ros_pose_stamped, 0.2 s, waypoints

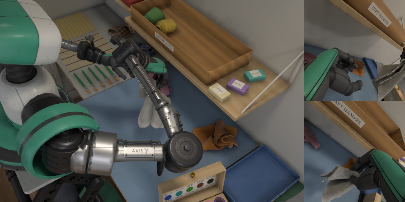R 401 -44 360, 1 -1 -100, 100 0 1, 1, tips 12 40 123, 21 56 125, 4 58 125, -13 52 122, -28 54 109. L 399 122 269, 0 -96 -29, -100 0 1, 30, tips 15 -24 124, 21 -69 125, 4 -69 125, -12 -70 122, -28 -72 109. Base. Camera -26 -653 1092, 38 55 -75, 83 -56 1
right_pose: {position: {x: 0.4008, y: -0.0442, z: 0.3598}, orientation: {x: 0.706, y: 0.708, z: 0.001, w: 0.007}}
right_gripper: {position: 0.0013}
right_thumb: {thumb_x: 0.0118, thumb_y: 0.0404, thumb_z: 0.1232}
right_index: {index_x: 0.0211, index_y: 0.0555, index_z: 0.1249}
right_middle: {middle_x: 0.0036, middle_y: 0.0579, middle_z: 0.1247}
right_ring: {ring_x: -0.0128, ring_y: 0.0517, ring_z: 0.1219}
right_little: {little_x: -0.0278, little_y: 0.0536, little_z: 0.1094}
left_pose: {position: {x: 0.3985, y: 0.1216, z: 0.2691}, orientation: {x: 0.569, y: -0.567, z: 0.419, w: 0.423}}
left_gripper: {position: 0.0300}
left_thumb: {thumb_x: 0.0150, thumb_y: -0.0242, thumb_z: 0.1238}
left_index: {index_x: 0.0207, index_y: -0.0689, index_z: 0.1251}
left_middle: {middle_x: 0.0040, middle_y: -0.0695, middle_z: 0.1248}
left_ring: {ring_x: -0.0123, ring_y: -0.0701, ring_z: 0.1220}
left_little: {little_x: -0.0278, little_y: -0.0719, little_z: 0.1094}
base: {forward: 0.0000, left: 0.0000, turn_left: 0.000}

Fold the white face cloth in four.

right_pose: {position: {x: 0.4007, y: -0.0442, z: 0.3599}, orientation: {x: 0.706, y: 0.708, z: 0.001, w: 0.007}}
right_gripper: {position: 0.0000}
right_thumb: {thumb_x: 0.0168, thumb_y: 0.0546, thumb_z: 0.1180}
right_index: {index_x: 0.0203, index_y: 0.0471, index_z: 0.1217}
right_middle: {middle_x: 0.0043, middle_y: 0.0537, middle_z: 0.1236}
right_ring: {ring_x: -0.0128, ring_y: 0.0520, ring_z: 0.1211}
right_little: {little_x: -0.0279, little_y: 0.0535, little_z: 0.1094}
left_gripper: {position: 0.0301}
left_thumb: {thumb_x: 0.0153, thumb_y: -0.0245, thumb_z: 0.1237}
left_index: {index_x: 0.0207, index_y: -0.0690, index_z: 0.1250}
left_middle: {middle_x: 0.0040, middle_y: -0.0694, middle_z: 0.1249}
left_ring: {ring_x: -0.0123, ring_y: -0.0700, ring_z: 0.1220}
left_little: {little_x: -0.0278, little_y: -0.0717, little_z: 0.1094}
